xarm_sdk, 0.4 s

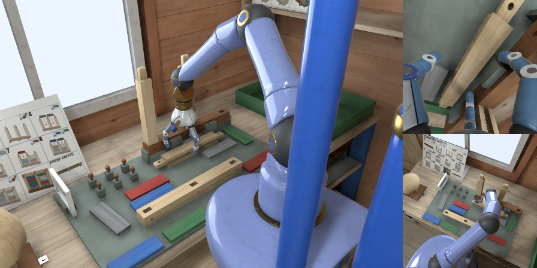R 577 -80 851, 4 0 -100, 100 1 4, 106, tips 0 -61 147, 53 31 147, -53 31 146. Base. Camera -272 500 1519, 67 -52 -53, -63 -78 -3
arm.set_servo_cartesian([577.5, -79.6, 851.0, 177.5, 0.0, 90.5])
arm.set_gripper_position(632)
arm.move_thumb(0.0, -60.5, 146.6)
arm.move_index(52.6, 30.8, 146.7)
arm.move_middle(-52.8, 30.6, 146.2)
base.move(0.0, 0.0, 0.0)

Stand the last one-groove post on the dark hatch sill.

arm.set_servo_cartesian([573.2, -78.6, 835.0, 177.8, 0.1, 90.5])
arm.move_thumb(0.0, -60.7, 146.6)
arm.move_index(52.7, 30.9, 146.6)
arm.move_middle(-53.3, 30.3, 146.1)
base.move(0.1, 0.0, 0.0)
